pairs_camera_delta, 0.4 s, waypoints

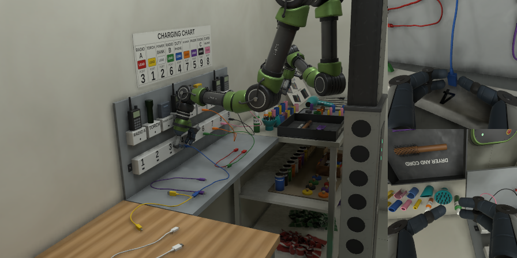R 476 -184 2117, -14 92 37, -48 26 -83, 21, tips 0 -19 129, 12 19 131, -12 19 131. L -33 75 1742, 14 79 60, -58 55 -60, 19, tips 0 18 128, 12 -16 129, -12 -19 132. Base. Camera 646, -6 -96 -27

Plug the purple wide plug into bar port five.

R: position x=+1 y=+0 z=+0 grip=+1 thumb thumb_x=+0 thumb_y=+0 thumb_z=+0 index index_x=+0 index_y=+0 index_z=+0 middle middle_x=+0 middle_y=+0 middle_z=+0 | L: position x=+10 y=-22 z=-24 rotation rx=+5.2 ry=-2.7 rz=+8.4 grip=+3 thumb thumb_x=+0 thumb_y=+1 thumb_z=+0 index index_x=+0 index_y=-3 index_z=+2 middle middle_x=+0 middle_y=+0 middle_z=+0 | base forward=+0 left=+0 turn_left=+0.0
